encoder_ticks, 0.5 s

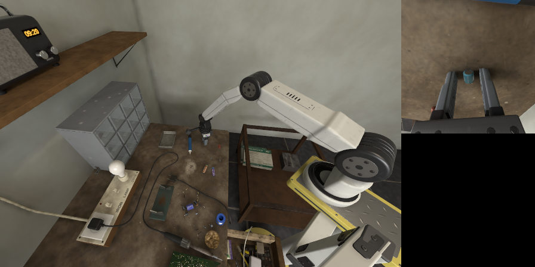R joints -5 75 70 0 35 -64, 644 51 14, 0 0 -100, 94 -35 0, 29. Camera 175 432 698, 56 -42 -72, -60 -80 0
1987,2898,2841,2052,2451,1317,29

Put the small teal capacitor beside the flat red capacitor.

1987,2887,2850,2052,2454,1317,0
